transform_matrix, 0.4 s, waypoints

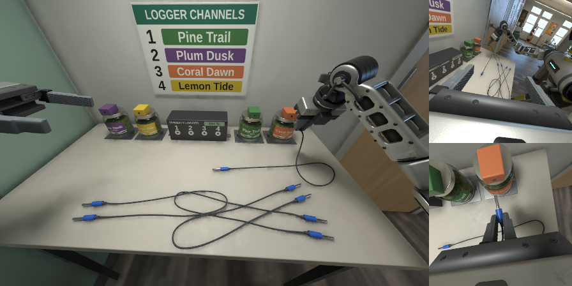R 567 -268 961, 42 2 -91, 5 -100 0, 13. L 343 284 1114, 20 -96 -19, -97 -22 11, 110. Base. Camera 126 5 1230, 78 5 -63, 6 -100 0
right matrix: 0.906 0.052 0.419 0.567 0.046 -0.999 0.023 -0.268 0.420 -0.002 -0.908 0.961; gripper: 0.013
left matrix: 0.146 -0.969 0.197 0.343 -0.162 -0.220 -0.962 0.284 0.976 0.109 -0.189 1.114; gripper: 0.110
base: 0.000 0.000 0.000

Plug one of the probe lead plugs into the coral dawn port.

right matrix: 0.904 0.024 0.426 0.575 0.022 -1.000 0.010 -0.269 0.426 0.001 -0.905 0.962; gripper: 0.000
left matrix: 0.146 -0.969 0.197 0.343 -0.161 -0.220 -0.962 0.285 0.976 0.109 -0.189 1.114
